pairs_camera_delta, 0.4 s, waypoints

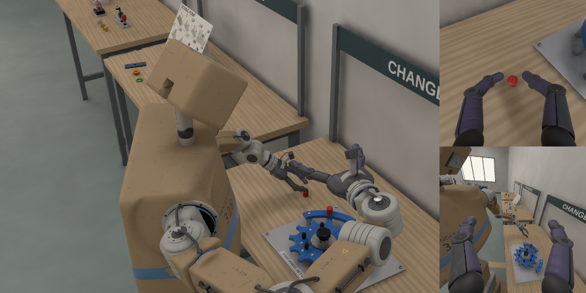R 231 22 1263, -28 -45 85, 95 -24 19, 126, tips 0 -74 146, 0 74 147. L 312 142 2141, 81 52 26, -8 55 -83, 32, tips 0 25 146, 0 -24 147. Base. Camera 1365, -7 -83 -55

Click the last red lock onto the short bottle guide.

R: position x=+0 y=+0 z=+0 rotation rx=+0.1 ry=+0.0 rz=+0.0 | L: position x=+2 y=+20 z=+14 rotation rx=-0.1 ry=-0.5 rz=-0.2 thumb thumb_x=+0 thumb_y=-1 thumb_z=+0 index index_x=+0 index_y=+0 index_z=+0 | base forward=+0 left=+0 turn_left=+0.0
